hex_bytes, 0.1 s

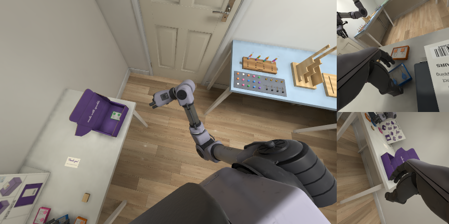R -65 640 263, -36 91 20, -87 -24 -44, 38, tips 16 20 124, 23 73 125, 5 73 125, -11 40 66, -27 38 59. L -576 751 -391, 1 100 0, -92 1 -40, 71, tips 15 -4 125, 24 -89 126, 5 -89 126, -11 -40 66, -27 -38 59. Base. Camera 1583, 0 95 32, 100 0 0

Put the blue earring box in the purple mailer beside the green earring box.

8008008008008008009B78008008008008008008008008008008008008008008008027FD832800800800429800800800800800800800800800800800800800800800800800800
